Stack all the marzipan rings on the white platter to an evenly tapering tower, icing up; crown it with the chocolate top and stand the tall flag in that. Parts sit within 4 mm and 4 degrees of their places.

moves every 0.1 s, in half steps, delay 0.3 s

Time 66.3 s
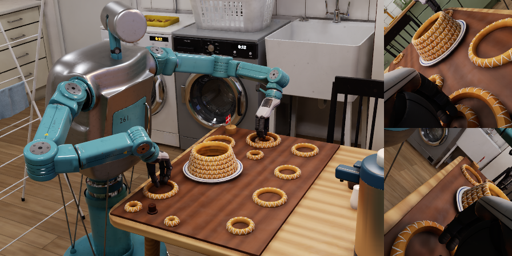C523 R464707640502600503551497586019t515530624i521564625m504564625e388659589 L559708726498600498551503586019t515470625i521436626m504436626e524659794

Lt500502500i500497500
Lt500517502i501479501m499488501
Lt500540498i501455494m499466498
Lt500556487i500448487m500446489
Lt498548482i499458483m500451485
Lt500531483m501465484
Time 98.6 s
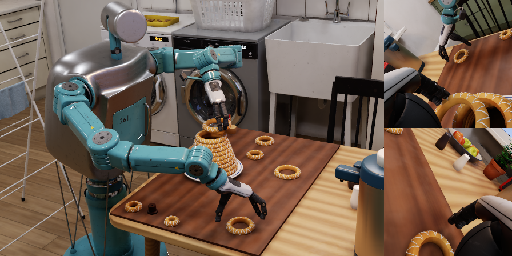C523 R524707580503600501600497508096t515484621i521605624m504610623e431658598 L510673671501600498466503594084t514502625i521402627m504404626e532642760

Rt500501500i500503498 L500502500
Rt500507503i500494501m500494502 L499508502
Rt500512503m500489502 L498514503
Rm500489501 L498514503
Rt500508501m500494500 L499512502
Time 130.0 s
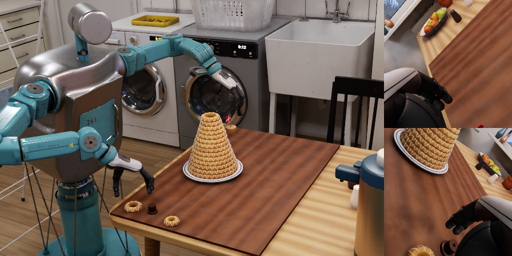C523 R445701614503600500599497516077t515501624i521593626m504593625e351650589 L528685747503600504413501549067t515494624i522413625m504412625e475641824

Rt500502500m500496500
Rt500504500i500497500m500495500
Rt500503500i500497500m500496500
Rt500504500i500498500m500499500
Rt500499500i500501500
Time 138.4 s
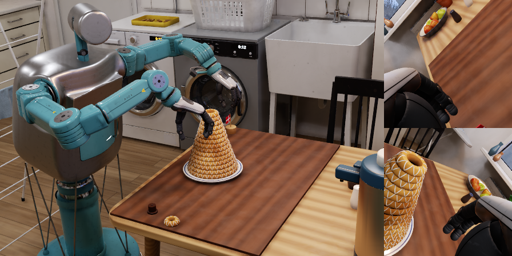C523 R492669633503600500599497516058t515510624i521583625m504583625e403644597 L528685747503600504413501550019t515470624i521436625m504436625e475641824

R466560419
R466564419
R467564422
R467566425
R471566435
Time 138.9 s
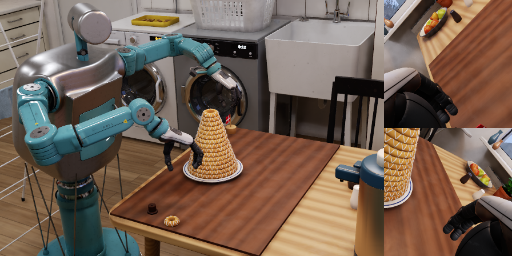C523 R483685610503600500599497516058t515510624i521583625m504583625e387651591 L528685747503600504413501549019t515470624i521436625m504436625e475641824

R476564446
R483554462
R490544477
R496526489
hold
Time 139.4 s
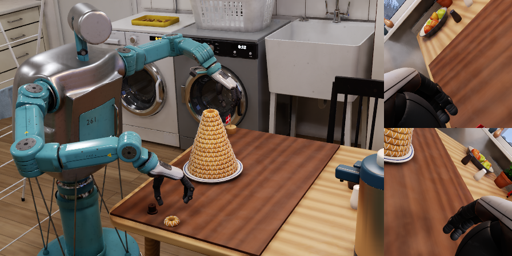C523 R475703593503600501599497516058t515510624i521583625m504583625e379658590 L528685747503600504413501549019t515470624i521436625m504436625e475641824

hold
hold
hold
R500512500t500505500i500496500m500496500
R500522500t500504500i500497500m500499500
R500526500t500509500i500494500m500498500
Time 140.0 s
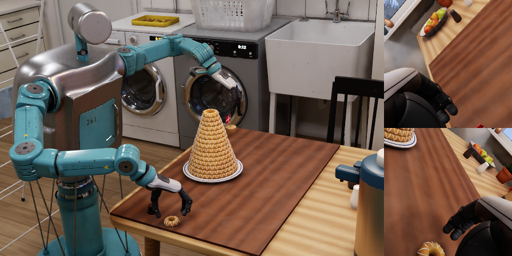C523 R474707591503600500599497516058t515510624i521583625m504583625e378659590 L528685747503600504413501549019t515470624i521436625m504436625e475641824

R500522500t500500501i500499500
R500514500t500505500i500496500m500497500e500498500
Rt500498500i500501500
hold
hold
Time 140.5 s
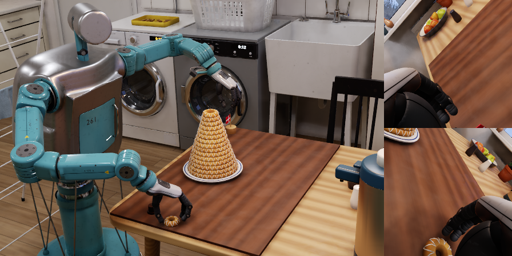C523 R474712591503600500599497516049t515516625i521578625m504581625e379661591 L528685747503600504413501549019t515470624i521436625m504436625e475641824

Rt500503500i500497500m500497500
Rt500505500i500495500m500495500
hold
Rt500504500i500495500m500495500
Rt500504500i500496500m500495500
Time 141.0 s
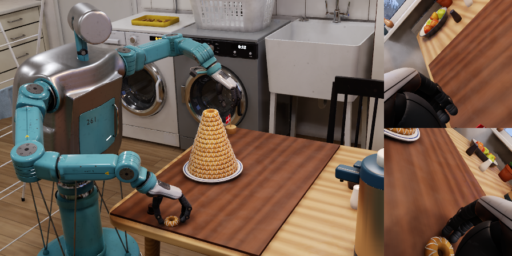C523 R475712591503600500599497516044t515517625i521576625m505576625e379661591 L528685747503600504413501549019t515470624i521436625m504436625e475641824

Rt500504500i500496500m500495500
Rt500501500i499500500m499500500
Rt500506498i500497499m500499499
Rt501512498i500494499m500497499
Rt501516496i500491498m500495498
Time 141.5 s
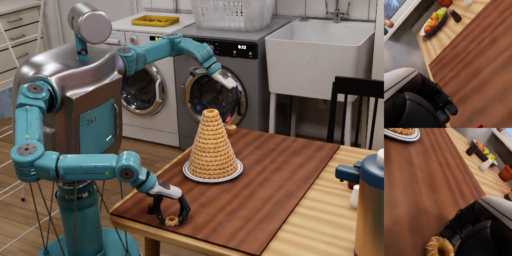C523 R475712591503600500599497516036t515520625i521572625m504571626e379661591 L528685747503600504413501549019t515470624i521436625m504436625e475641824

Rt501514497
R500496500t501514497i499490498m500494499
R500494500
R500488500
R500482503
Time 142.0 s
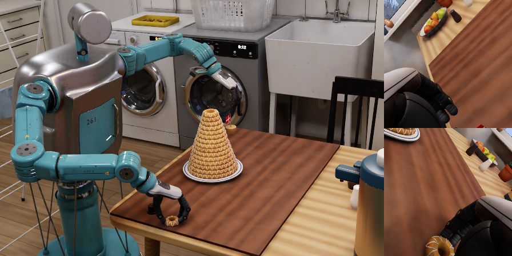C523 R474712591503600500599497516033t515523624i521571625m504571625e379660591 L528685747503600504413501549019t515470624i521436625m504436625e475641824

R504470508
R508460516
R517446538
R526438558
R532432570
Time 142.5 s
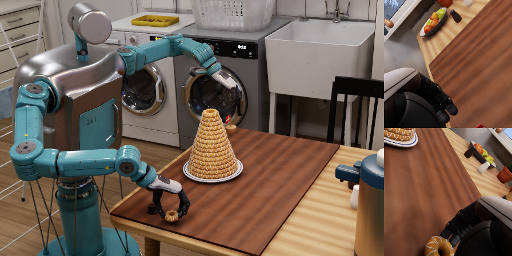C523 R475706592503600500599497516033t515523624i521571625m504571625e379658590 L528685747503600504413501549019t515470624i521436625m504436625e475641824

R533432575
R533434575
R533436575e550470510
R533438578e552466514
R535440579t500514497i500491498
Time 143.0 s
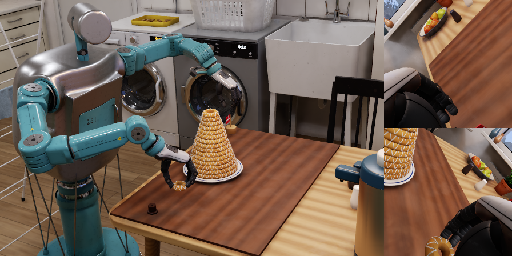C523 R483688611503600500599497516033t515523624i521571625m504571625e389653592 L528685747503600504413501549019t515470624i521436625m504436625e475641824

R535440579
R535442579
R535442579
R535442582
R535444582
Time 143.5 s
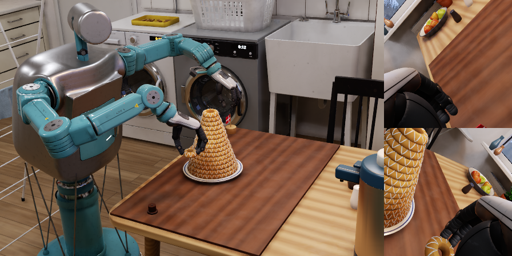C523 R492672632503600500599497516033t515523624i521571625m504571626e404644598 L528685747503600504413501549019t515470624i521436625m504436625e475641824

R537448583e556458548
R537450583e554456554
R537454583e552462560
R533462578e547470561
R530476570e538478556
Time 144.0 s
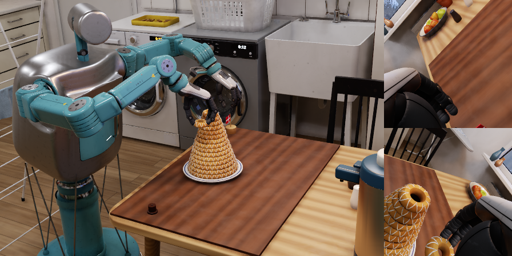C523 R501658654502600500599498516033t515523624i521571625m504571626e420634611 L528685747503600504413501549019t515470624i521436625m504436625e475642824

R523496553e525492539
R515510534e515502524
R509512514e506504509
hold
hold
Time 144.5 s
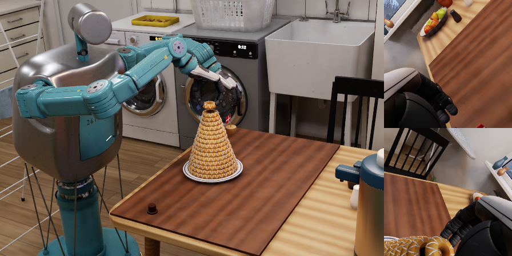C523 R508653671502600500599498516033t515523624i521571625m504571626e429629624 L528685747503600504413501549019t515470624i521436625m504436625e475641824

R498500499
hold
hold
R497508500
R496514502
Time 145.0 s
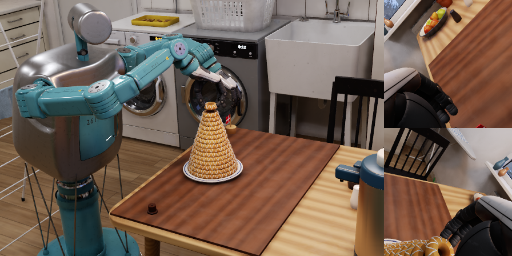C523 R508654671503600500599497516033t515523624i521571625m504571626e429629624 L528685747503600504413501549019t515470624i521436625m504436625e475641824

R497514500
R500510500t500514497m501494497
R500506500
hold
hold
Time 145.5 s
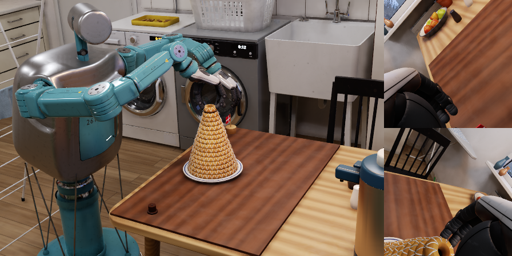C523 R508656671503600500599497516033t515523624i521571625m504571625e429631623 L528685747503600504413501549019t515470624i521436625m504436625e475641824

R500498500t500510498i500493499m500495499
Rt500504500i500498500m500498500
Rt500499500i500501500m500501500
R500496500t500499500i500501500m500502500
R500478500t500499500i500502500m500502500
R495460496t500498500i500502500m500503500
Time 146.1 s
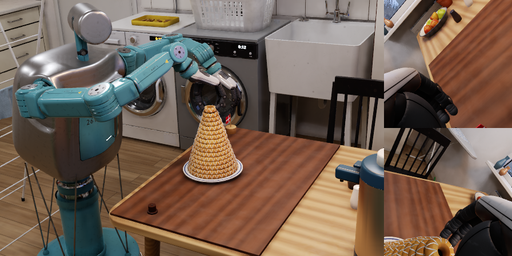C523 R508656671503600500599497516035t514521625i521571625m504571625e429631623 L528685747503600504413501549019t515470624i521436625m504436625e475641824

R479458474t501494500i500506500m500506500
R460470450
R448504433
R444534428i500502500
R444550428500500503500e439534431
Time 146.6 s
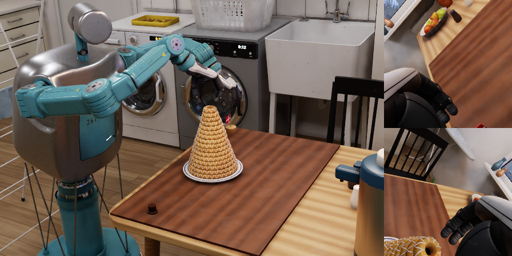C523 R504648666503600500599497516046t515517624i521577625m504578625e426628619 L528685747503600504413501549019t515470624i521436625m504436625e475641824

R446558432
R448562433
R450564434
R448564436500500503500
R450566437
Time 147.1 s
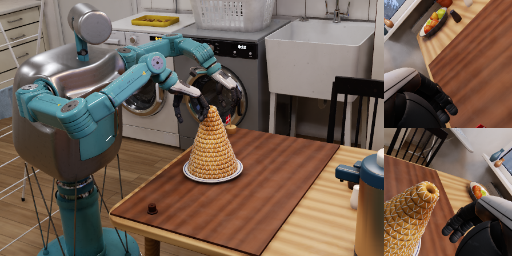C523 R489661647502600500599497516049t515515624i521579625m504579625e409638601 L528685747503600503413501549019t515470624i521436625m504436625e475641824

R452568438
R452568438499500502500e425528473
R452570438e424522477
R453570439
R453570439500500503500
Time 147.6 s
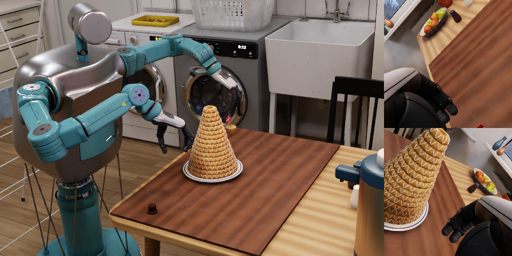C523 R476679630501600500599499516049t515515624i521579625m504579625e390649591 L528685747503600504413501549019t515470624i521436625m504436625e475641824

R454568442
R458564446
R465556453
R472544464
R479532474
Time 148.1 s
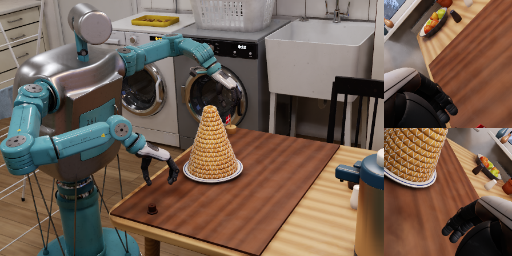C523 R464698614500600500599500516049t515515624i521579625m504579625e371654588 L528685747503600504413501550019t515470624i521436625m504436625e475641824

R488518486
hold
hold
hold
R500512500t500506500i500495500m500495500
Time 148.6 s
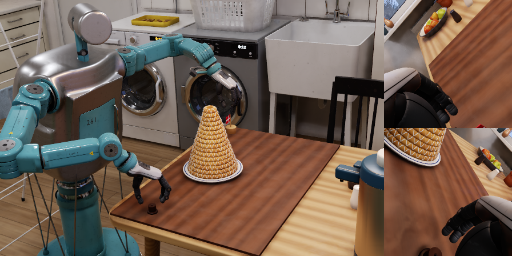C523 R459705608500600500599500516049t515515624i521579625m504579625e365656588 L528685747503600504413501549019t515470624i521436625m504436625e475641824

R500524500
R500526500i500495500m500495500
R502522501i500498500m500499500
R500514500t501507499i499495499m500498499
Rt500501500i500499500m500499500
Rt500506499i500496499m500497499
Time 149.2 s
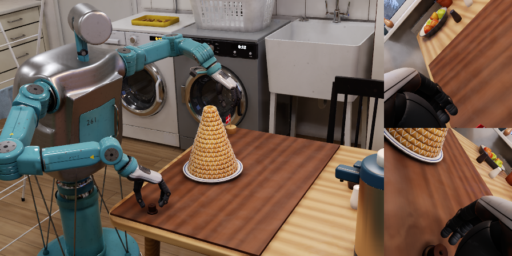C523 R459709608500600500599500516038t515520624i521573625m504574625e365658588 L528685747503600504413501549019t515470624i521436625m504436625e475641824

Rt500498500i500501500m500500501
Rt500501500i500499500m500498500
Rt500502501i500497501m500496501
Rm500495500
Rt500504500i500496500m500495500
Rt500505500i500494500m500495500
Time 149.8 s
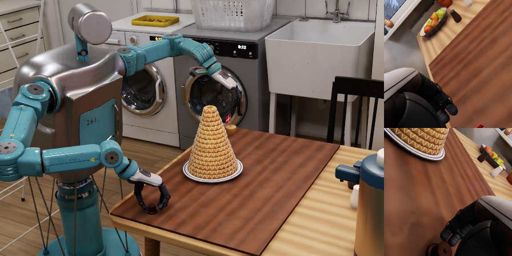C523 R459711608500600500599500516031t515524624i521570625m504570625e365658589 L528685747503600504413501549019t515470624i521436625m504436625e475641824

Rt500505500m500495500
Rt500504500i500495500m500495500
Rt500499500i500499500m500495500
Rt500503499i500497499m500499499
Rt500508498i500495499m500499499
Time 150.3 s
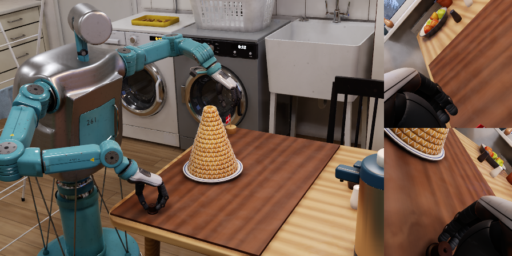C523 R459711608500600500599500516018t515530625i521563626m504563626e365658589 L528685747503600504413501549019t515470624i521436625m504436625e475641824

Rt501512497i500494498
Rt501510497m500498499
R500496500i499494498m500497499
R502478501t500507499i499495499
R504454505
R515434519499500502500
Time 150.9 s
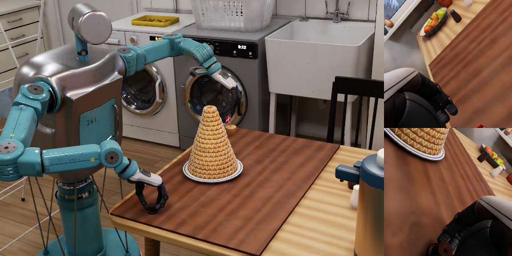C523 R459711608500600500599500516016t515531624i522562625m504563625e365658588 L528685747503600504413501549019t515470624i521436625m504436625e475641824

R528424536t501508498e538474496
R539422547
R544424554
R548428559
R548430562
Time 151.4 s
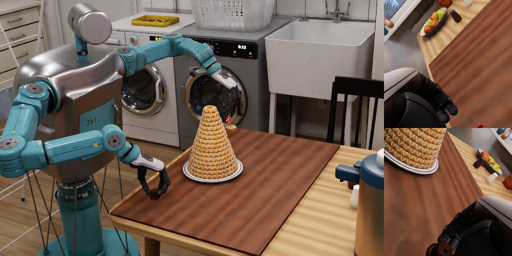C523 R463696613500600500599500516017t515531625i521562626m504563625e372653588 L528685747503600504413501549019t515470624i521436625m504436625e475641824

R550432563
R552434564
R552436564e577462528
R553438566e575458534
R552440567
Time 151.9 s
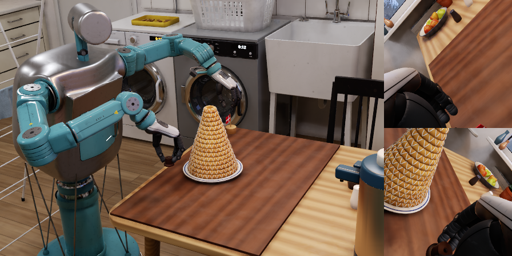C523 R476676630499600500599501516017t515531625i521562626m504563625e393646592 L528685747503600504413501549019t515470624i521436625m504436625e475641824

R554442568
R556444568
R555444570
R557448571
R557454571
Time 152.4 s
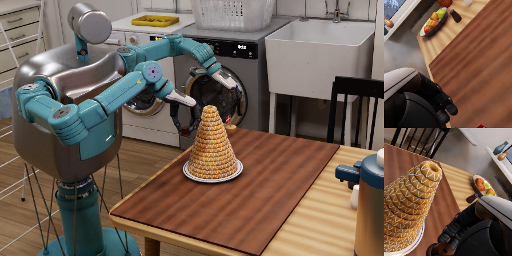C523 R490660648499600500599501516017t515531625i521562626m504563625e414635605 L528685747503600504413501549019t515470624i521436625m504436625e475641824

R552464567
R545476560t501509497i500493498e538472562
R535496544t501510497e525484544
R522512527t501511497m500496499
R512514511i499492497
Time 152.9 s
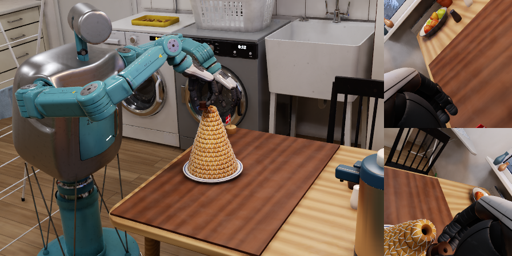C523 R505648667499600500599501516017t515531625i521562626m504563625e428626624 L528685747503600504413501549019t515470624i521436625m504436625e475641824

Rt501509498i499493498m500497499
Rt500507498i499495498
hold
L500502500
R497504500t501508498 L499516502500502500500
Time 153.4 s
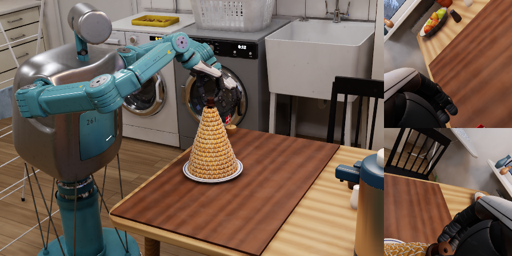C523 R509650672499600500599501516016t515531624i521562626m504562625e430626627 L528685747503600504413501549019t515470624i521436625m504436625e475641824

R496508499 L498530503499504502500
R498510499 L499542504499504502500
R500508500 L500548503499504502500
R499506502 L500542500
L500530500499502502500
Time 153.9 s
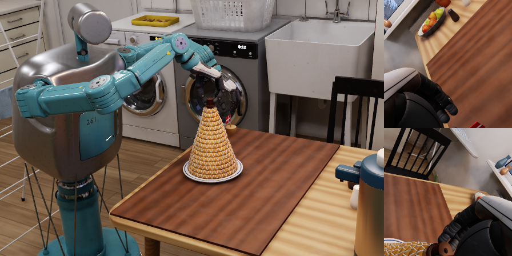C523 R508651672500600500599500516016t515531624i521562625m504562625e430627626 L527689748502600503414500551019t515470624i521436625m504436625e474642825

R500500500 L498516499
L500506500
hold
hold
Rt500506498i500496499m500498499 Lt500498500i500502500m500502500
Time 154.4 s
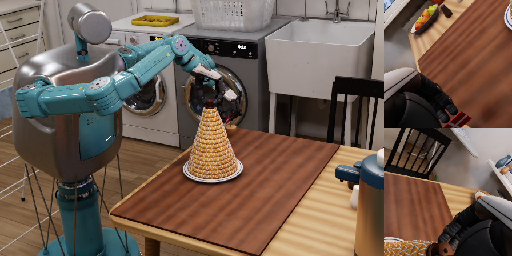C523 R508652672500600500599500516016t515531624i521562625m504562625e430627626 L527698748501600502415499553019t515470624i521436625m504436625e474642825

Rt500502500i500499500m500499500 Lt500496500i500504500m500505500
Rt500499500i500501500m500501500 Lt500496500i500504500
Rt500499500i500501500m500502500 Lt500496500i500504500m500505500
Rt500498500i500502500m500502500 Lt500496500i500505500m500505500
Rt500498500i500503500m500503500 Lm500505500
Rt500495500i500506500m500506500 Lt500496500i500505500m500505500
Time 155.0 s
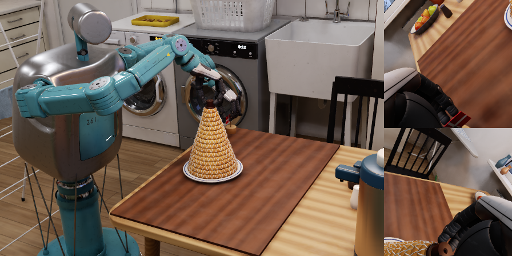C523 R508652672500600500599500516019t515529625i521563625m504563626e430627626 L527698748501600502415500553012t515467624i521440625m504441625e474642825

Rt500493500i500508500m500508500 Lt500496500i500505500m500505500
Lt500496500i500505500
Lt500496500i500504500
Lt500498499i500502499
Lt500494498i499504498m500502499
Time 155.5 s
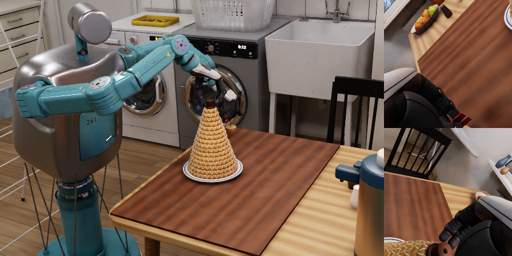C523 R508652672500600500599500516032t515523625i521570625m504571626e430627626 L527698748501600502415500553000t516462624i521446626m504448626e474642825

Lt501490496i499506497m501504498
hold
R500496500 L500496500t501490497m500504498
R498480499 L500478500
R498462493502498497500 L499456494
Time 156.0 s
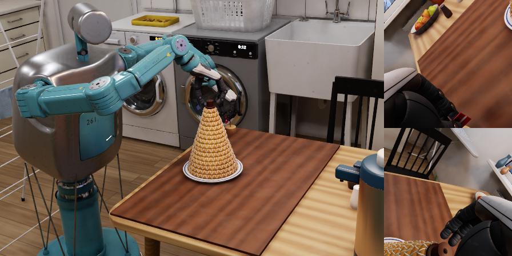C523 R508652672500600500599500516036t515521625i521572625m504573626e430627626 L527698748501600502415500553000t515460624i521448625m504449625e474642825

R492460471504490488500 L492438474
R486472446506482479500 L485430451
R480486430508478476500 L481430433
R479496429508478476500 L478434423
R479502429508478476500 L479436419
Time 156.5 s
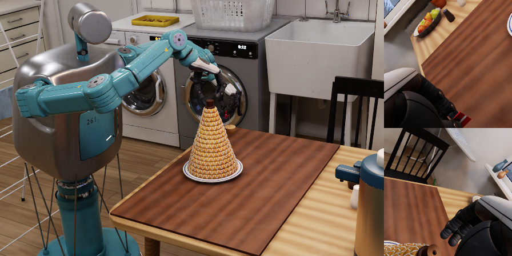C523 R507645668506600502598494521036t515521625i521572625m504573626e426627620 L526687744501600502415500553000t515460624i521448625m504449625e477642822

R480506427510478477500 L477438417497500500500e557486422
R482508428509480479500e445544450 L477440417e551478420
R482510434507480480500 L477440417
R486508446505486484500 L476440416
R490508457503492492500 L476442416
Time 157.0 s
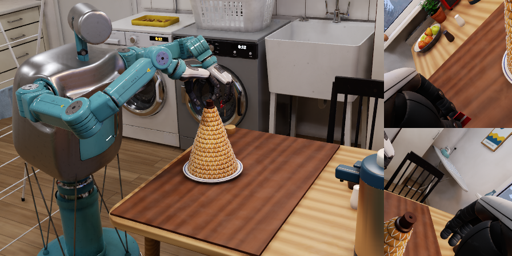C523 R503644649526596513587471539036t515521625i521572625m504573626e412640603 L521670723501600501415500553000t515460624i521448625m504449625e492640804

R494504478 L476444416
R498502493500500500500 L477444415499500502500
L477444415e507458408
L476442416e499454409
L476442416498500499500e492456411
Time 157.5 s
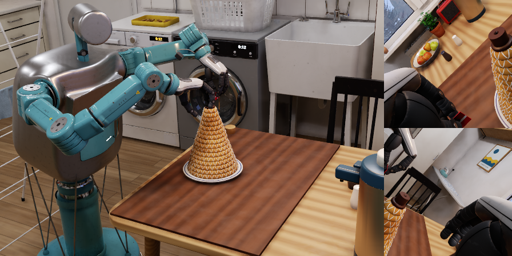C523 R500646638533592519580462545036t515521625i521572625m504573626e406645599 L515654700501600501415500553000t515460624i521448625m504449625e501632778

L477446417e485458413
L480452424
L480456434
L484466448
L491476463
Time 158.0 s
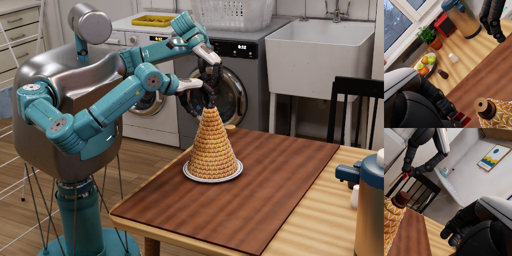C523 R500646638534592519581461545036t515521625i521572625m504573626e406645599 L509639678500600501415499553000t515460624i521448625m504449625e499620754

L495488481
hold
hold
hold
L501502498496500495500
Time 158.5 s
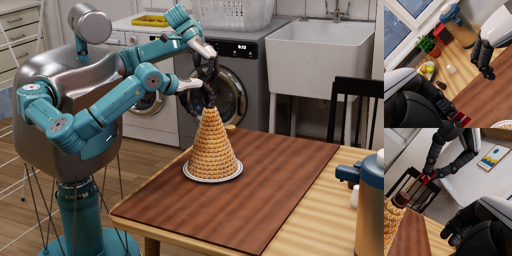C523 R500646638534592519581461545036t515521625i521572625m504573626e406645599 L506632667500600501415500553000t515460624i521448625m504449625e495616745

L502502497494500491500
L501502498496500492500
hold
hold
hold
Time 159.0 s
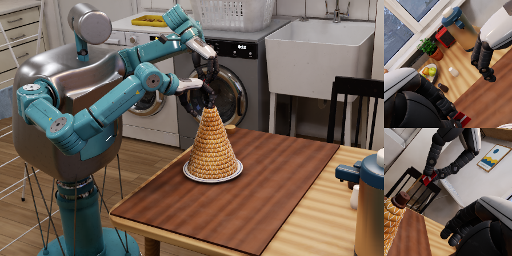C523 R500646638534592519580461545036t515521625i521572625m504573626e406645599 L506632667505600498415505552000t515460624i521448625m504449625e496617746

L500502500
L499502502t500491497m501505498
L499504502
L500504500
L500506500
L500508500
